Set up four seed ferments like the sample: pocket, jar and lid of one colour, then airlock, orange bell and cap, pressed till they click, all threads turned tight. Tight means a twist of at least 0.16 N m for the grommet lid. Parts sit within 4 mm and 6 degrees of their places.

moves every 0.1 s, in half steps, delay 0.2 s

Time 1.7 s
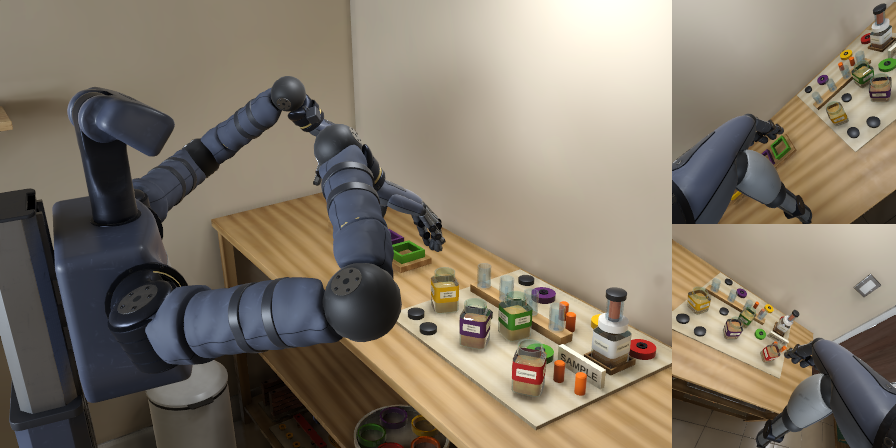C522 R520628529500600500593500536096t515488623i521606624m504606625r487607622l472604602e503606444 L496630633500600500407500464096t515512623i521394624m504394625r487393622l472396602e414624658

hold
R500494500 L500494500
R500480500e500482500 L500480500e500482500
R500464500e500464500 L500464500e500464500
R498454500e500454500 L498454498e500456500
R498454500e500456500 L498454498e500456500
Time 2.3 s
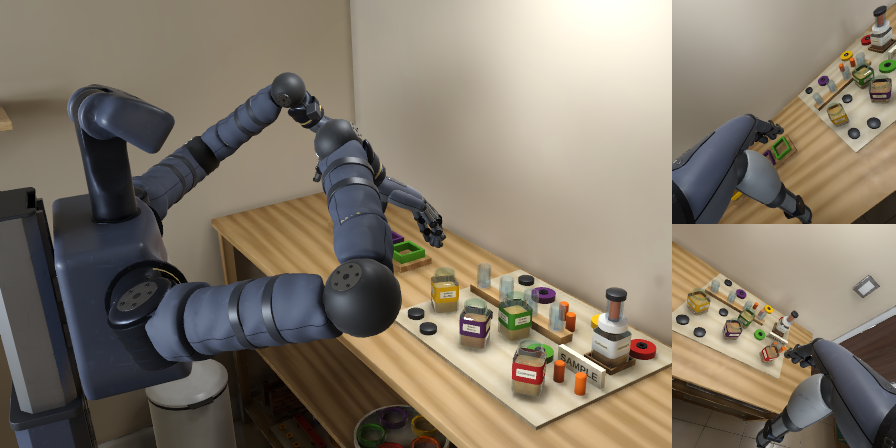C522 R520623529500600500593500536096t515488623i521606624m504606625r487607622l472604602e503602444 L497626633500600500407500464096t515512623i521394624m504394625r487393622l472396602e414620658

R500460500e500460500 L500462500e498460500
R500476500e500472498 L500476500e498472502
L500492500
hold
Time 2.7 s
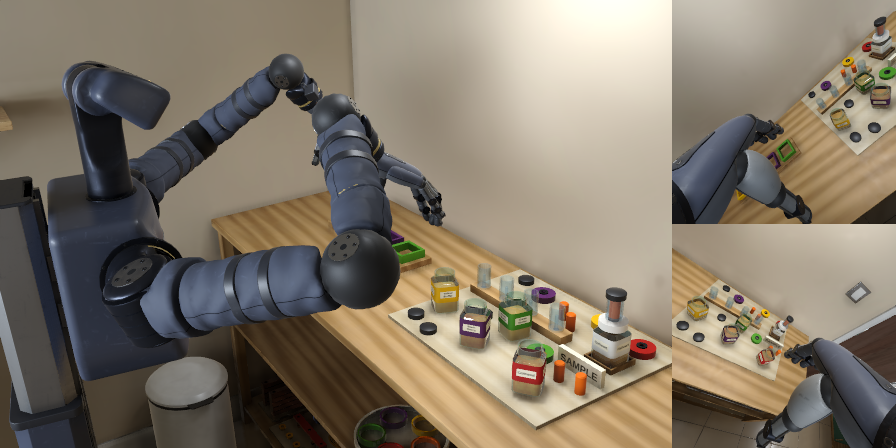C522 R520615529500600500593500536096t515488623i521606624m504606625r487607622l472604602e503594444 L496618633500600500407500464096t515512623i521394624m504394625r487393622l472396602e414612658

hold
hold
hold
B503500497
B512500487
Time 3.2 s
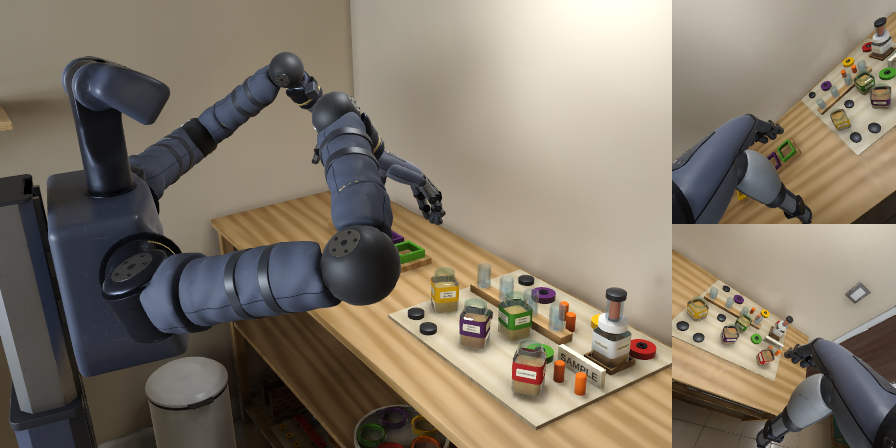C522 R520615529500600500593500536096t515488623i521606624m504606625r487607622l472604602e503594444 L496618633500600500407500464096t515512623i521394624m504394625r487393622l472396602e414612658

B526499472
R510504499 L510504499 B539499458
L516506497 B550498448
R510504497 B557497440
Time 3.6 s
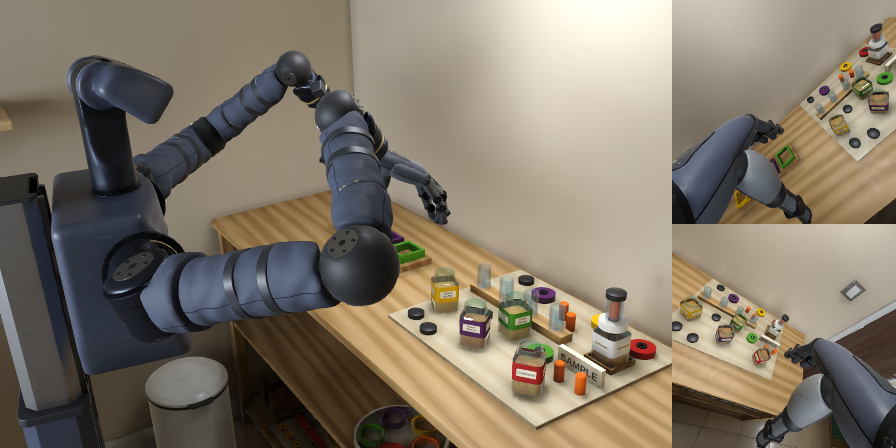C522 R526614525501600500595499530096t515488623i521606624m504606625r487607622l472604602e506593439 L508617629501600500405501470096t515512623i521394624m504394625r487393622l472396602e433612660

B560496435
B559497438
B555497444
B547498451
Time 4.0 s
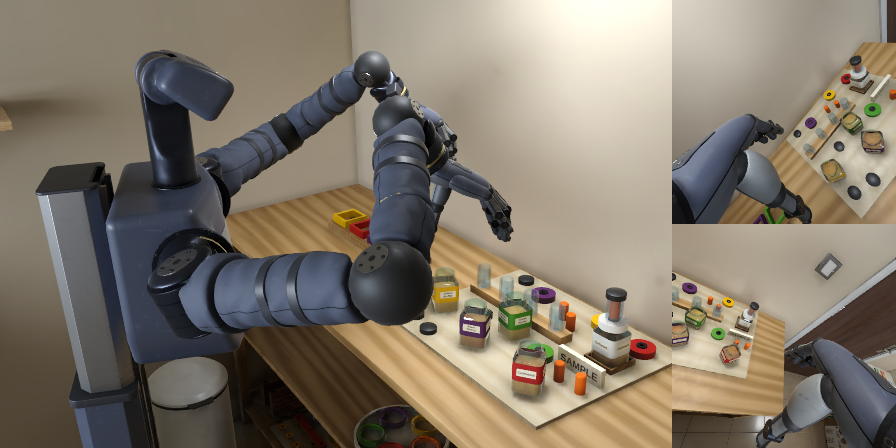C522 R550615507500600500599500512096t515488623i521606624m504606625r487607622l472604602e513594426 L552618613500600500401500488096t515512623i521394624m504394625r487393622l472396602e483612656

B536498461
B522499476
R490496503 B509499490
L487494505 B501499488
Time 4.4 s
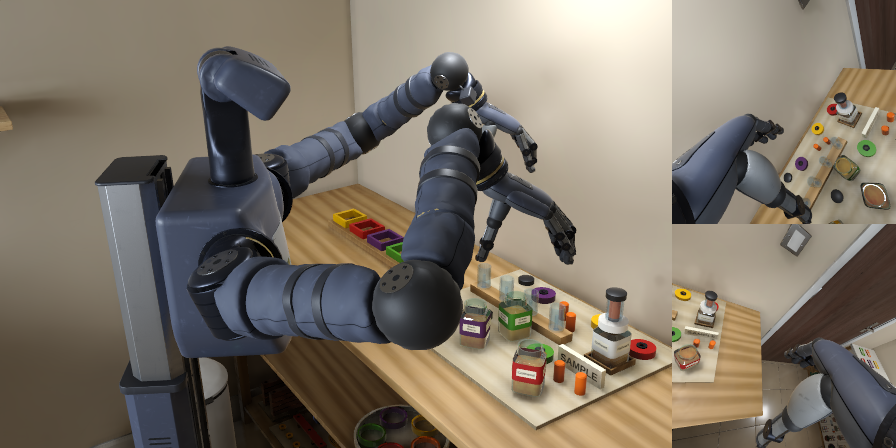C522 R564616492500600500600500500096t515488623i521606624m504606625r487607622l472604602e516594418 L580619597499600500400499500096t515512623i521394624m504394625r487393622l472396602e511612650

B499499473
B499499461
L507502491 B500499465
B500499482
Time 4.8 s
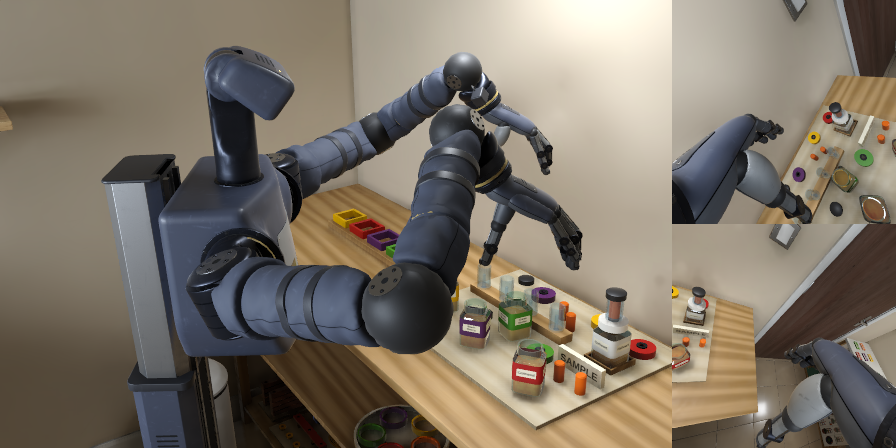C522 R562615485500600500600500493096t515488623i521606624m504606625r487607622l472604602e509593413 L584618589500600500400500507096t515512623i521394624m504394625r487393622l472396602e522612645

L498500504
hold
hold
hold
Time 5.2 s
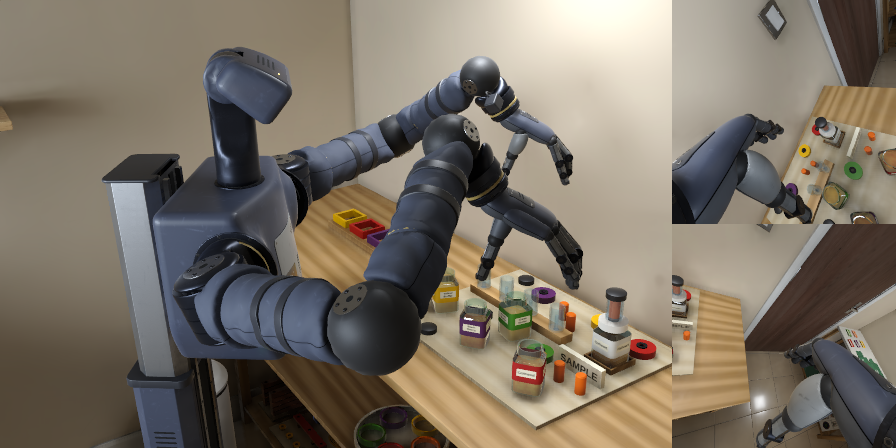C522 R560615478500600500599500488096t515488623i521606624m504606625r487607622l472604602e505594411 L588618581500600501401500512096t515512623i521394624m504394625r487393622l472396602e526612642

hold
hold
hold
R500498504
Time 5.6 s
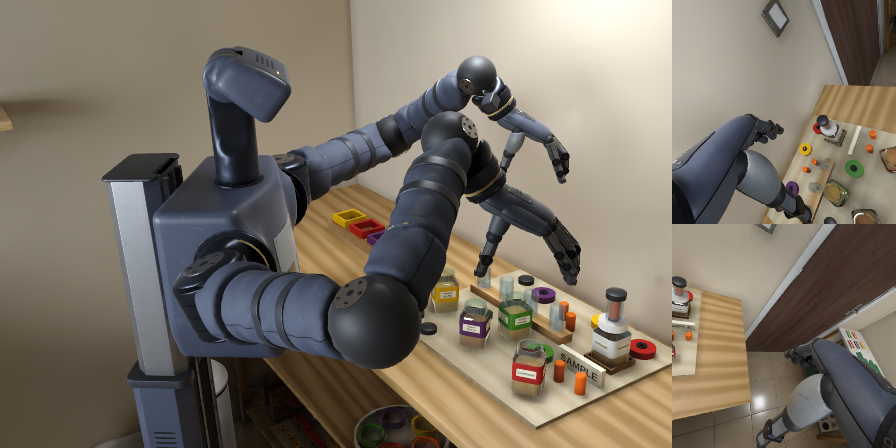C522 R560615478500600500599500488096t515488623i521606624m504606625r487607622l472604602e506593411 L587618581500600500401500512096t515512623i521394624m504394625r487393622l472396602e526612642

hold
B500500500
Lr500501500
Li501500500m501500500r500518501l500505503
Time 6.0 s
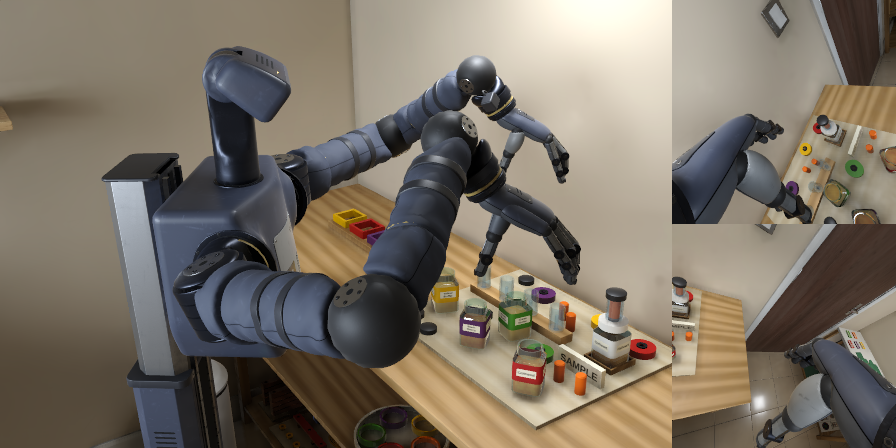C522 R560615479500600500599500489096t515488623i521606624m504606625r487607622l472604602e506593411 L587618582500600500401500512096t515512623i521394624m504394625r487393622l472396602e526612642

Li502500500r500547490l503533506
Li502500500m502500500r502562461l507560489
Lr503543450l507556460
Lr502517459l502528455
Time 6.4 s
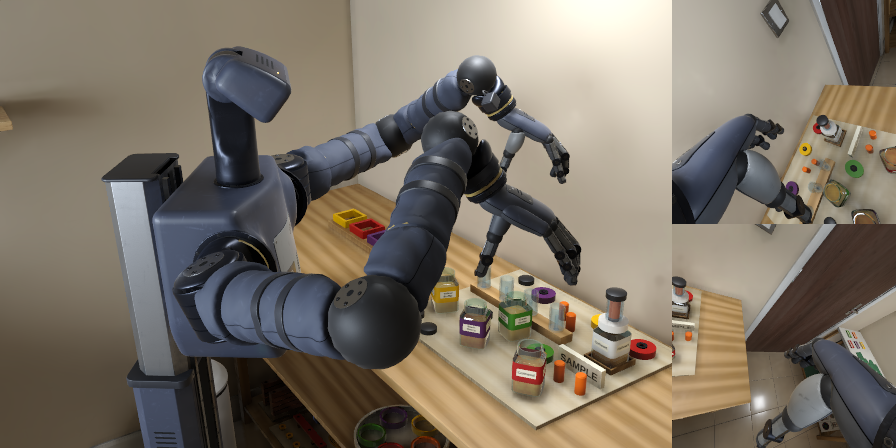C522 R560615479500600500599500489096t515488623i521606624m504606625r487607622l472604602e506593411 L587618582500600500401500512096t515512623i522395624m505394625r487430617l474419609e526612642

Ll501504471
Lr500500494l501499492
L498502502t500497501i501506501m500503500r500500497l501500496
L489510513t500489501i500515501m500512500
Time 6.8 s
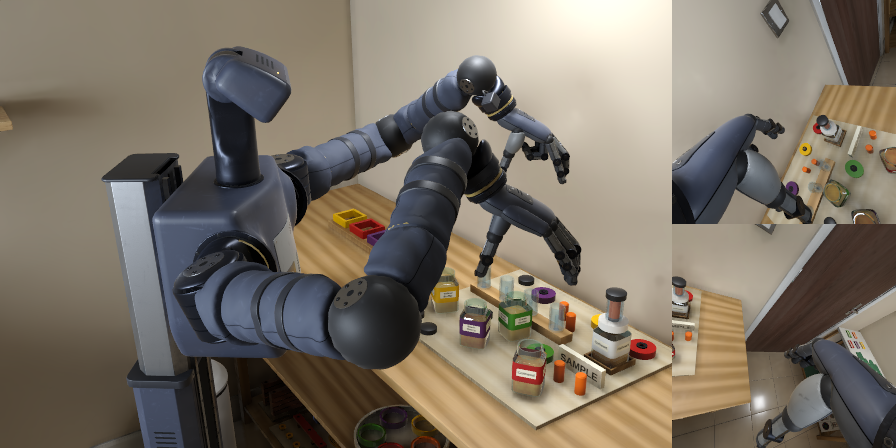C522 R560615479500600500599500489096t515488623i521606624m504606625r487607622l472604602e506593411 L587618581500600500401500512096t515512623i523394624m506394625r490460568l478461563e526612642

L476522526t500488501i500514501m500512500
L460538544t500488500i500511500m500512500
L448552561t500489500i500504500m500511500
L439560571t500495500i500504500m500505500
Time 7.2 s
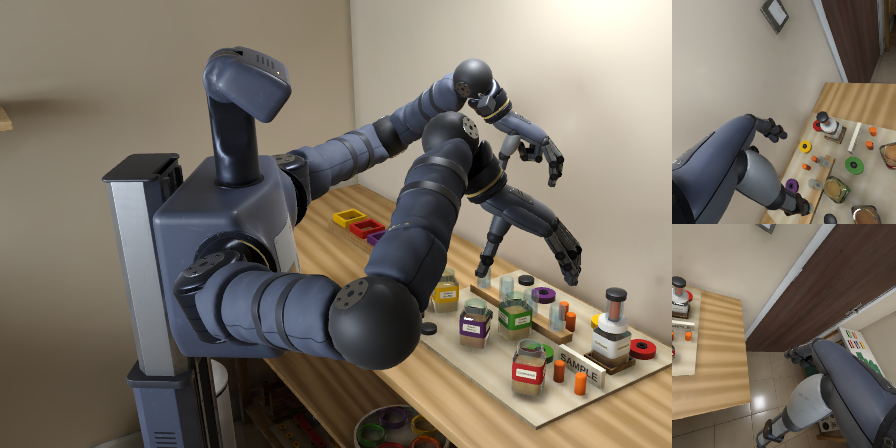C522 R560615479500600500599500489096t515488623i521606624m504606625r487607622l472604602e506593411 L584621585500600500401500512079t515501624i523409626m506405625r490460566l479461560e519614648

L435564572500498500500t500495500i500503500m500505500
L437566571t500490500i500505500m500504500r500499499l500500499
L439568569t500498500i500501500m500502500r500499500
L442576565t500490499i500505499m500506499r500500499
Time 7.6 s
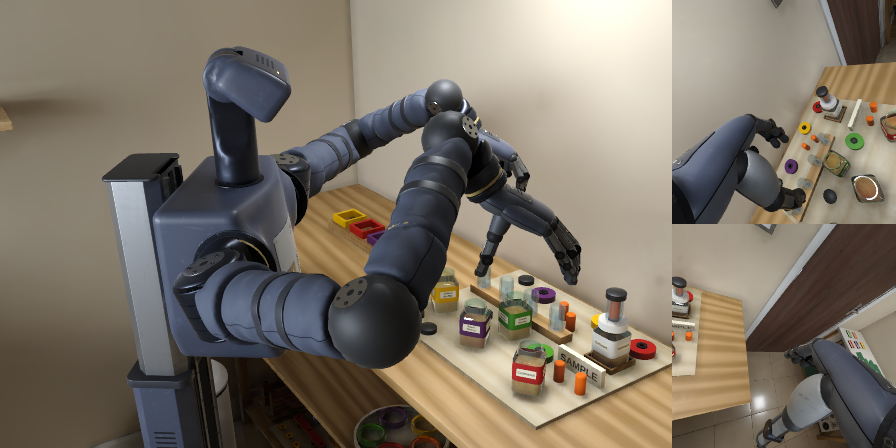C522 R560615479500600500599500489096t515488623i521606624m504606625r487607622l472604602e506593411 L571635600501600500401501511063t515492624i523415626m506414625r490460566l479461560e495617662

L444582561t500503500i500499500m500499500r500500501
L451588556m500499500l500500501
L459594548500498500500e418472498
L468600537e446486497
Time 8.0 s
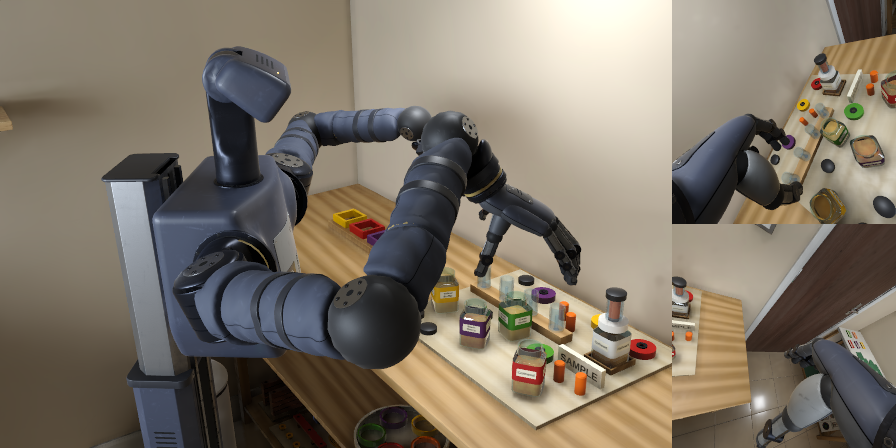C522 R560615479500600500599500489096t515488623i521606624m504606625r487607622l472604602e506593411 L559652614500600500401500511055t515487624i523417625m506417625r490460566l479461559e468610666

L478598524
R500500500 L489582513
L495562506
L500534500
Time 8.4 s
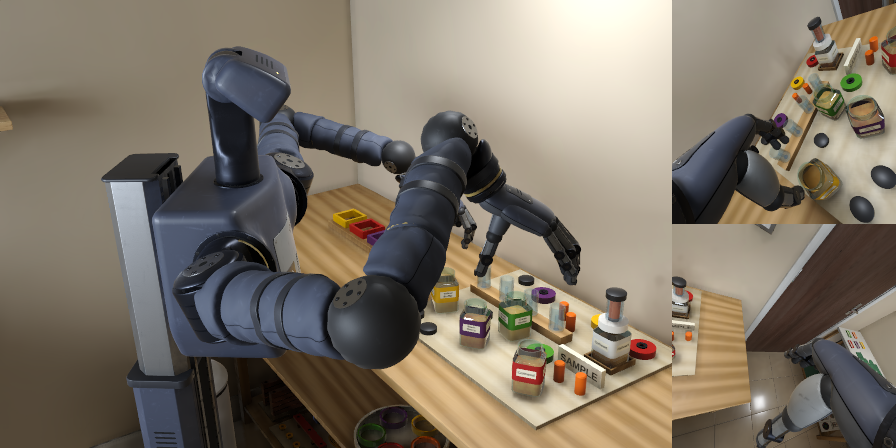C522 R560615479500600500599500489096t515488623i521606624m504606625r487607622l472604602e506593411 L552673621500600500401500510060t515491624i523415626m506416625r490460566l478461560e461608665

L500510500
hold
hold
hold
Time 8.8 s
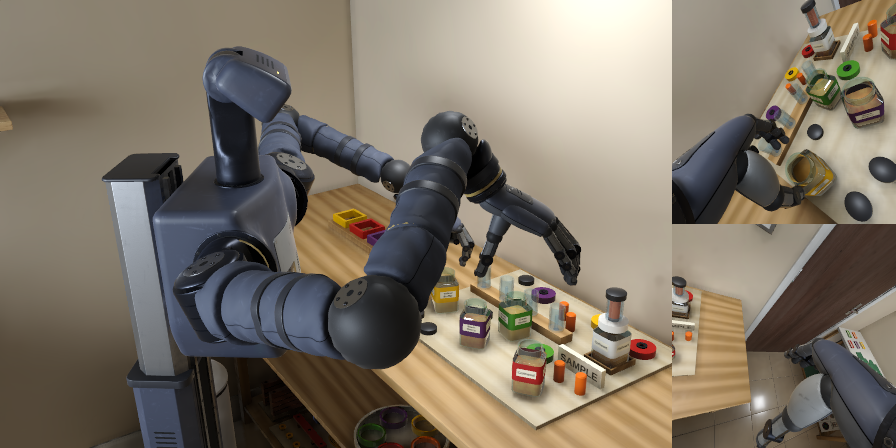C522 R560615479500600500599500489096t515488623i521606624m504606625r487607622l472604602e506593411 L552679622500600500400500510060t515491624i523415626m506416625r490460566l478461560e462608666

hold
L502514498t500495500i500504500m500505500
L502530498
L500536498t500495500i500504500m500505500
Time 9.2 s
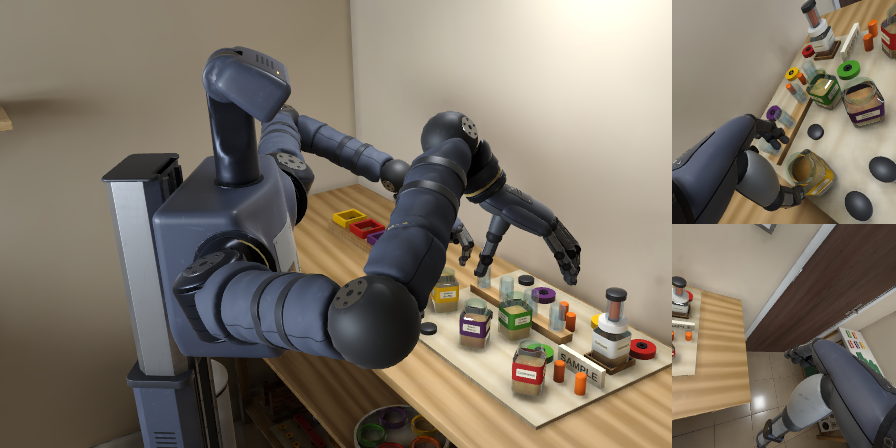C522 R560615479500600500599500489096t515488623i521606624m504606625r487607622l472604602e506593411 L552680622500600500400500510058t515490625i523416626m506417625r490460566l478461560e463608666

L500534498t500496500i500505500m500505500
L500526500t500496500i500505500m500505500
L500516500t500501500i500505500m500505500
Li500505500m500505500
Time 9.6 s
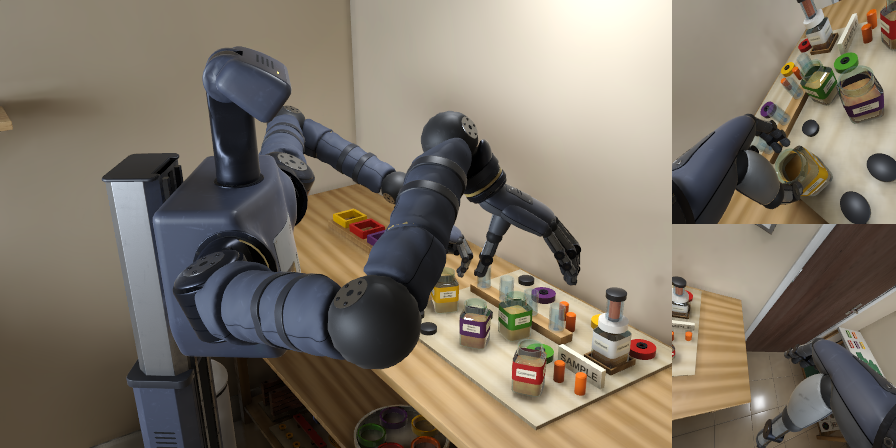C522 R560615479500600500599500488096t515488623i521606624m504606625r487607622l472604602e506593411 L552687621500600500400500510048t515485625i523422626m506423625r490460566l478461560e465609666

L500502500i500506500m500505500
Li500506500m501500500
Lt500499500i500501500m501500500
Lt500488499i500505499m500505499r500500499l500500499
